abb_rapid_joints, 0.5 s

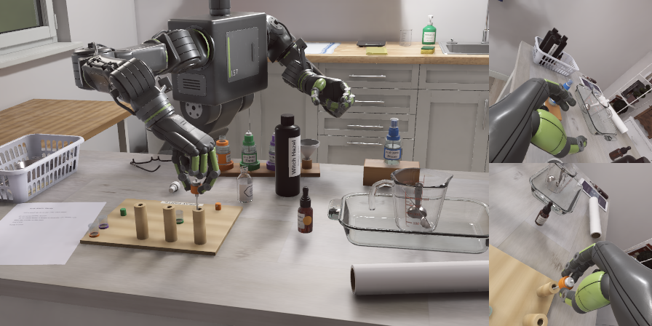R joints 121 88 -117 64 116 -67 -48, 424 -627 129, 0 0 -100, 94 33 -1, 14, tips 15 32 124, 24 61 126, 6 60 125, -10 40 63, -21 40 57. L joints 45 16 -68 128 -12 -76 138, 439 -108 184, 40 -88 -25, -91 -42 0, 50, tips 15 -14 125, 24 -79 125, 7 -79 125, -10 -41 66, -22 -39 60. Torso joints 423. Base. Camera 1080 -1392 512, -55 77 -32, 82 57 -3
T_ROB_R: MoveAbsJ [120.6,87.7,-117.2,64.0,115.9,-67.3,-48.1], vmax, fine, tool0;
T_ROB_R: g_MoveTo 13.6;
T_ROB_R: Set_thumb [14.9,32.1,123.9];
T_ROB_R: Set_index [23.8,61.1,125.7];
T_ROB_R: Set_middle [5.6,60.4,125.0];
T_ROB_R: Set_ring [-10.1,40.4,63.1];
T_ROB_R: Set_little [-21.5,39.6,56.5];
T_ROB_L: MoveAbsJ [45.1,16.1,-68.1,127.6,-12.0,-75.7,137.6], vmax, fine, tool0;
T_ROB_L: g_MoveTo 49.8;
T_ROB_L: Set_thumb [15.1,-14.3,124.7];
T_ROB_L: Set_index [23.7,-79.2,125.5];
T_ROB_L: Set_middle [6.6,-79.0,125.4];
T_ROB_L: Set_ring [-10.0,-40.7,65.7];
T_ROB_L: Set_little [-21.6,-38.9,59.5];
Set_torso [423.0];
Set_base [0.0,0.0,0.0];

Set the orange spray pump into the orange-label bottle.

T_ROB_R: MoveAbsJ [124.3,85.7,-109.3,72.9,108.5,-74.8,-35.3], vmax, fine, tool0;
T_ROB_R: g_MoveTo 0.0;
T_ROB_R: Set_thumb [16.9,50.3,118.0];
T_ROB_R: Set_index [21.8,50.5,122.6];
T_ROB_R: Set_middle [5.5,52.3,121.5];
T_ROB_R: Set_ring [-10.0,40.9,58.1];
T_ROB_R: Set_little [-20.7,40.6,53.4];
T_ROB_L: MoveAbsJ [45.2,16.0,-68.1,127.5,-11.9,-75.6,137.6], vmax, fine, tool0;
T_ROB_L: g_MoveTo 49.6;
T_ROB_L: Set_thumb [15.2,-13.9,124.7];
T_ROB_L: Set_index [23.7,-79.1,125.5];
T_ROB_L: Set_middle [6.6,-79.3,125.5];
T_ROB_L: Set_ring [-10.0,-40.7,65.4];
T_ROB_L: Set_little [-21.4,-38.9,59.6];
